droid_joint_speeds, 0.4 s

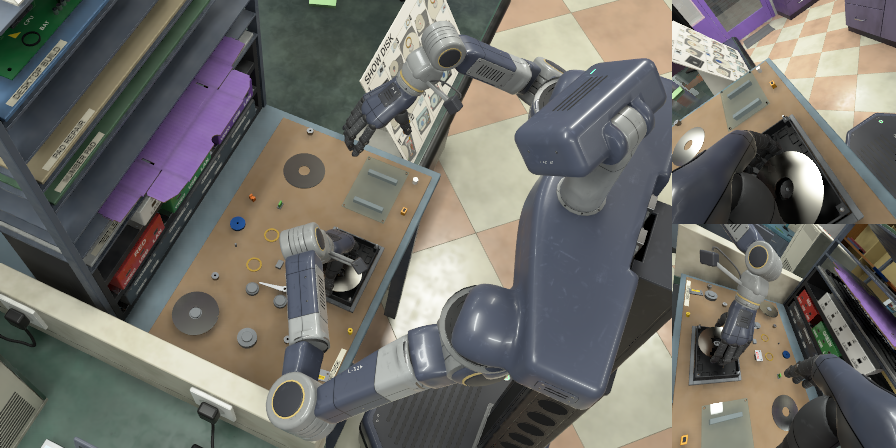R joints 72 56 -67 121 76 -88 -13, 393 -197 1106, 0 0 -100, 64 77 0, 96, tips 15 -12 123, 21 106 124, 4 106 125, -13 107 122, -28 104 102. L joints 32 58 -96 89 80 -66 -35, 375 19 916, -13 18 -98, 5 98 17, 88, tips 15 5 124, 21 -99 125, 4 -97 125, -12 -93 121, -28 -94 108. Torso joints 692. Base. Camera 129 654 2359, 18 -45 -88, -91 -42 3

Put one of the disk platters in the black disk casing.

[0.00, 0.00, 0.00, 0.00, 0.00, 0.00, 0.00, 0.00, 0.000, 0.000, 0.000, 0.000, 0.000, 0.000, 0.000, 0.000, 0.000, 0.000, 0.000, 0.000, 0.000, 0.000, 0.000, 0.00, 0.00, 0.00, 0.00, 0.00, 0.00, 0.00, 0.09, -0.001, 0.016, -0.002, -0.001, -0.015, -0.001, 0.000, 0.000, 0.000, 0.000, -0.004, 0.000, 0.000, 0.000, 0.000, 0.000, 0.000, 0.000, 0.000]
